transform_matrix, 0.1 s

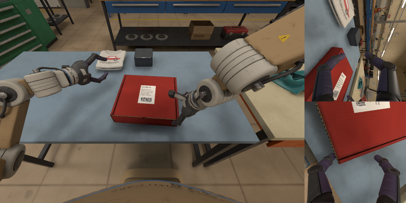R 376 -111 74, 37 16 -91, 88 -38 29, 100, tips 0 -58 146, 0 58 147. L 552 218 164, 83 -44 -34, 31 -14 94, 49, tips 0 33 146, 0 -33 146. Base. Head 0 52. Camera 104 1 485, 61 0 -79, 0 -100 0
right matrix: 0.300 0.879 0.371 0.376 0.911 -0.379 0.162 -0.111 0.283 0.289 -0.915 0.074; gripper: 0.100; thumb: 0.000 -0.058 0.146; index: 0.000 0.058 0.147
left matrix: 0.464 0.312 0.829 0.552 0.886 -0.140 -0.443 0.218 -0.023 0.940 -0.341 0.164; gripper: 0.049; thumb: 0.000 0.033 0.146; index: 0.000 -0.033 0.146
base: 0.000 0.000 0.000
head: -0.001 0.907

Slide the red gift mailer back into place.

right matrix: 0.303 0.880 0.366 0.385 0.914 -0.377 0.150 -0.119 0.270 0.290 -0.918 0.074; thumb: 0.000 -0.058 0.147
left matrix: 0.464 0.312 0.829 0.552 0.886 -0.140 -0.443 0.218 -0.022 0.940 -0.341 0.164; gripper: 0.050
